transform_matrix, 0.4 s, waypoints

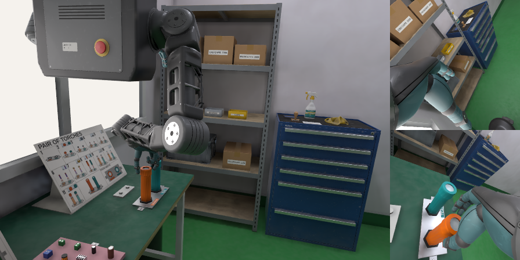R 189 -63 155, 0 0 -100, 88 -48 0, 61, tips 15 8 124, 24 84 126, 6 84 126, -10 40 62. L 680 99 588, 0 1 -100, -82 58 0, 96, tips 15 12 123, 21 -106 124, 4 -106 125, -13 -107 122. Base. Camera -742 -505 563, 94 24 -22, 26 -97 4
right matrix: 0.483 0.876 -0.001 0.189 0.876 -0.483 -0.002 -0.063 -0.003 0.000 -1.000 0.155; gripper: 0.061; thumb: 0.015 0.008 0.124; index: 0.024 0.084 0.126; middle: 0.006 0.084 0.126; ring: -0.010 0.040 0.062
left matrix: -0.579 -0.815 0.001 0.680 -0.815 0.579 0.008 0.099 -0.007 0.004 -1.000 0.588; gripper: 0.096; thumb: 0.015 0.012 0.123; index: 0.021 -0.106 0.124; middle: 0.004 -0.106 0.125; ring: -0.013 -0.107 0.122
base: 0.000 0.000 0.000

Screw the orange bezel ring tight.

right matrix: -0.342 0.940 0.009 0.188 0.940 0.342 0.000 -0.061 -0.003 0.008 -1.000 0.155; gripper: 0.058; thumb: 0.015 0.009 0.124; middle: 0.006 0.083 0.126; ring: -0.010 0.041 0.066
left matrix: -0.571 -0.821 0.002 0.680 -0.821 0.571 0.006 0.099 -0.007 0.002 -1.000 0.588
base: 0.000 0.000 -0.001
